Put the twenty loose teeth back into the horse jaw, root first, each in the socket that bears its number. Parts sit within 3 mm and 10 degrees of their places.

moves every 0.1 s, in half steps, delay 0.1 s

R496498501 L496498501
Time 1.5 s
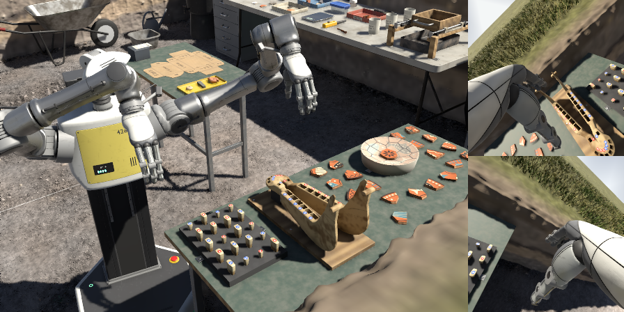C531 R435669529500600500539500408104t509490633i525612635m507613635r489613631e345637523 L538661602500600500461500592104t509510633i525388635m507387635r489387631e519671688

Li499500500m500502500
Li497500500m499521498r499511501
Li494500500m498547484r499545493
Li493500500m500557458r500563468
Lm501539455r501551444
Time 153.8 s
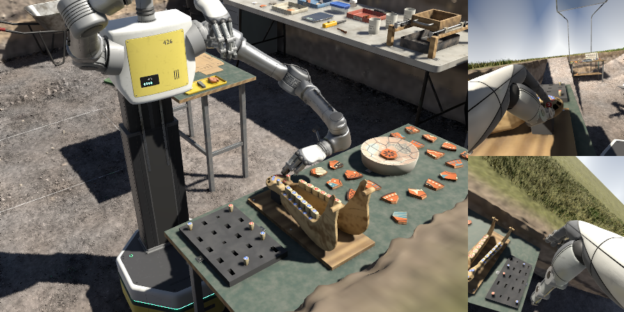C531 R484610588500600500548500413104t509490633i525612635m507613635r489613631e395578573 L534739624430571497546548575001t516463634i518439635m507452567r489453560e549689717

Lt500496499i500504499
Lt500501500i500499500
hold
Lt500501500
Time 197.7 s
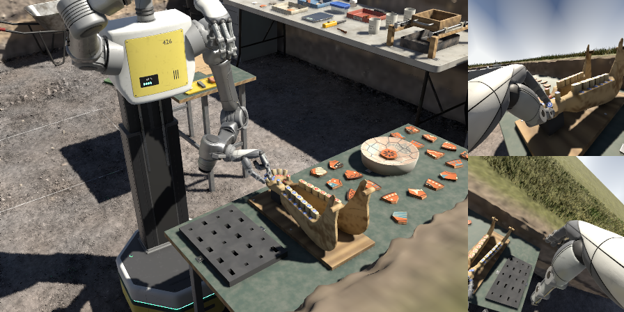C531 R484610588500600500548500412104t509490633i525612635m507613635r489613631e395578573 L515739614552571452415548480002t516463634i517440635m507451568r489453560e487731716

Lt501484494
Lt501484494
Lt501484495
Lt501484495
L496498501t501484495
Lt501484495
Lt501484495
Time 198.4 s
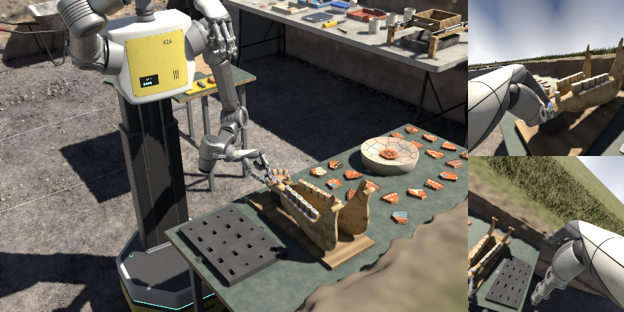C531 R484610588500600500548500412104t509490633i525612635m507613635r489613631e395578573 L515739614552571452415548480001t516463634i517439635m507451568r489453560e487731716

Lt500484495
Lt500484495
Lt500488496i502512496
Lt500496499i501504499
Lt500501500i500500499
Li500500499
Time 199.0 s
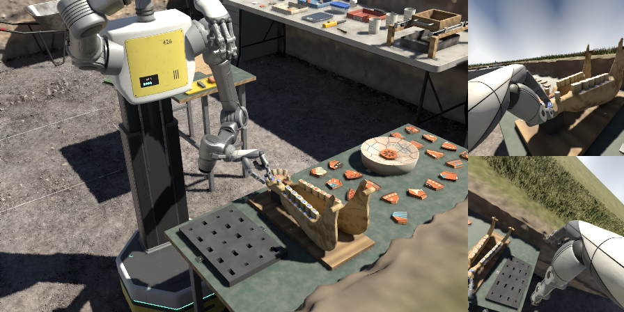C531 R484610588500600500548500412104t509490633i525612635m507613635r489613631e395578573 L515739614552571452415548480002t516463634i517438636m507451568r489453560e487731716

Lt500501500i500499500
hold
Lt500503500i500497500
Lt499506500i499492500m500501503r500501503
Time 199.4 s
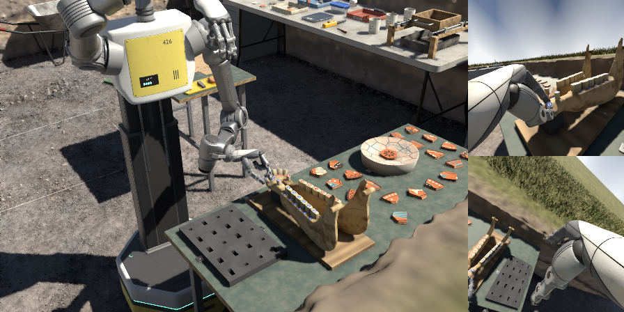C531 R484610588500600500548500412104t509490633i525612635m507613635r489613631e395578573 L515739614552571452415548480005t516465634i517437635m507451568r489453560e487731716

Lt499509500i499488500m500500505r500501506
Lt498511500i499488500m500501508r500501506
Lt498511500i499489500r500501506
Lt499509500i500491500m499500506r500502505
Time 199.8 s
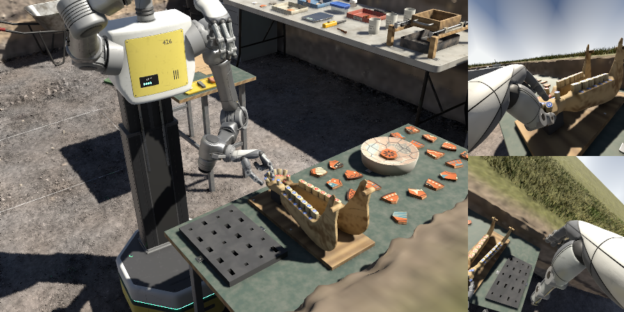C531 R484610588500600500548500412104t509490633i525612635m507613635r489613631e395578573 L515739614552571452415548480019t515474634i516425635m507452573r489455566e487731716

Lt499505500m499500504
Lr500501502
hold
Lm500500501
L496496501
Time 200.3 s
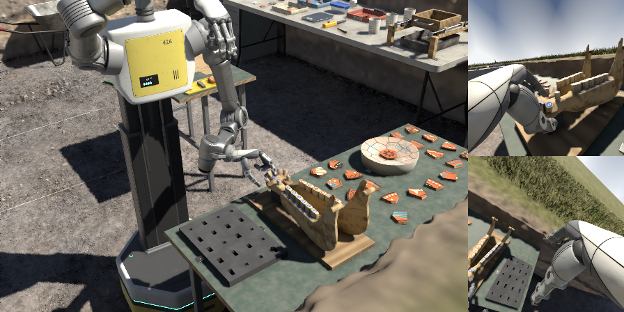C531 R484610588500600500548500412104t509490633i525612635m507613635r489613631e395578573 L515739614552571452415548480032t513483634i516416635m506453580r489457571e487731716

L489482498
L479462497
L472438496502504501500e497502476
L470418495505510503500e503502470
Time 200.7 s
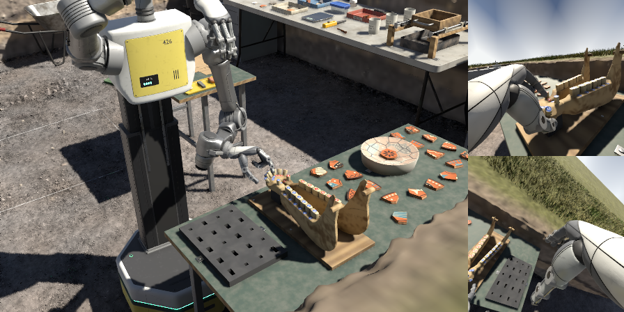C531 R484610588500600500548500412104t509490633i525612635m507613635r489613631e395578573 L512734614551571452415548480032t513483634i516416635m506453580r489457571e485731715

L479404497507516504500e511500467
L490400500510518506500e516496463
L498400500510520506500e521494456
L500406500508518506500e519492448
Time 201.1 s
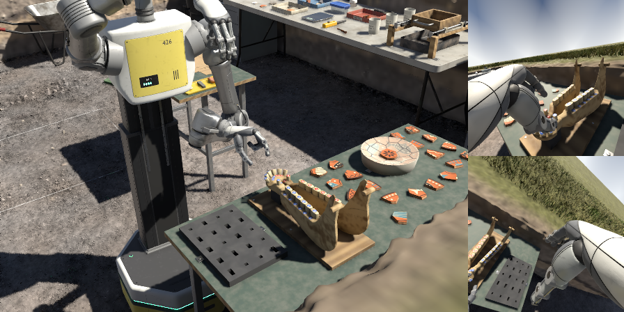C531 R484610588500600500548500412104t509490633i525612635m507613635r489613631e395578573 L509714613542576451411545493032t513483634i516416635m506453580r489457571e487731709

L500426502505512503500e515494451
L499448502504508501500e509494461
L498474500
hold
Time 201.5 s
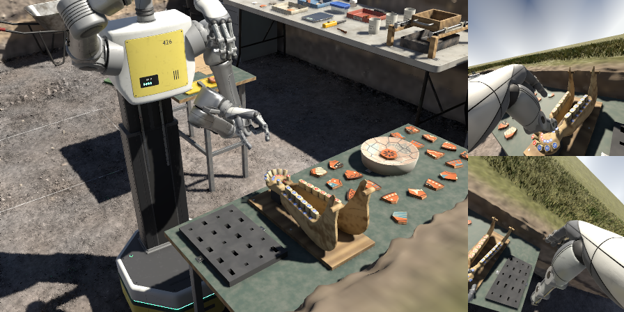C531 R484610588500600500548500412104t509490633i525612635m507613635r489613631e395578573 L508700613535580451410542504032t513483634i516416635m506453580r489457571e490730699

hold
hold
hold
L499498502
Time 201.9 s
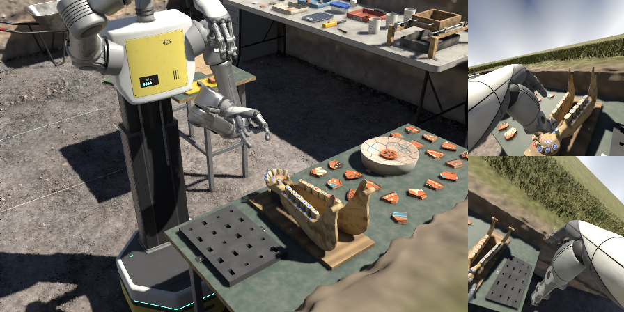C531 R484610588500600500548500412104t509490633i525612635m507613635r489613631e395578573 L508700613536580451410543503032t513483634i516416635m506453580r489457571e490730698

hold
hold
hold
hold
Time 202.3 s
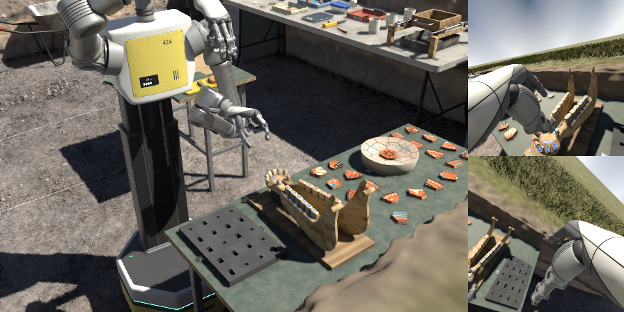C531 R484610588500600500548500412104t509490633i525612635m507613635r489613631e395578573 L509700613536580451410543503032t513483634i516416635m506453580r489457571e490730698

done
